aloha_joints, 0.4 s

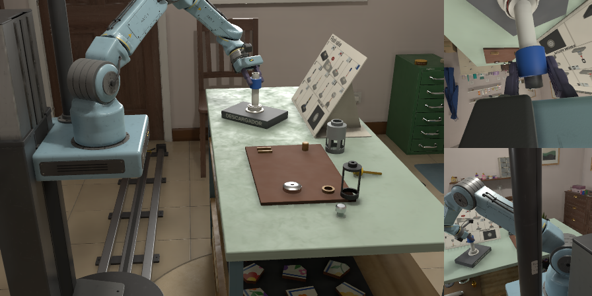R joints -58 53 -20 80 -49 74 -80, 539 337 142, 34 -58 -74, 86 51 0, 41. Torso joints 537. Base. Camera 328 -1369 612, 6 92 -39, 100 -7 -1
[-1.020, 0.926, -0.341, 1.397, -0.858, 1.298, -1.404, 0.56, 0.537, 0.000, 0.000, 0.000]

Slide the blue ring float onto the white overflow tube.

[-1.010, 1.002, -0.322, 1.405, -0.843, 1.214, -1.315, 0.43, 0.537, 0.000, 0.000, 0.000]
